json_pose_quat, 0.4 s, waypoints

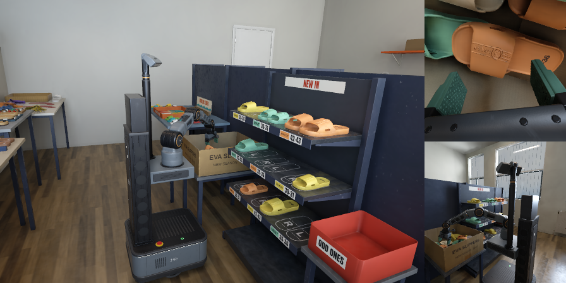R 540 432 699, 21 8 -97, -91 -35 -23, 91. Base. Camera -403 -1671 1375, 39 88 -27, 92 -40 3
{"arm": {"position": [0.540, 0.432, 0.699], "rotation": [0.093, -0.818, 0.564, -0.065], "gripper": 0.091}, "base": [0.000, 0.000, 0.000]}

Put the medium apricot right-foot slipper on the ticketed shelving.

{"arm": {"position": [0.567, 0.436, 0.673], "rotation": [0.108, -0.705, 0.697, 0.074]}}
